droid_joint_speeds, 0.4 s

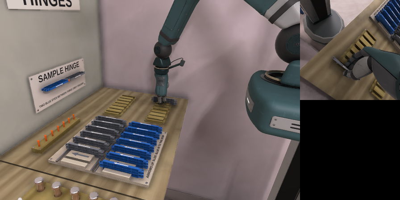R joints 20 45 109 26 -117, 479 -188 34, 8 -60 -80, -10 79 -60, 14, tips 16 32 125, 24 61 125, 7 60 125. Torso joints 635. Base. Camera 215 647 414, 34 -85 -41, -92 -39 4

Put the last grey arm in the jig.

[-0.03, -0.01, 0.02, -0.02, 0.03, 0.85, 0.000, 0.000, 0.000, 0.000, 0.000, 0.000, 0.000, 0.003, 0.000, 0.000, 0.000, 0.000, 0.000]
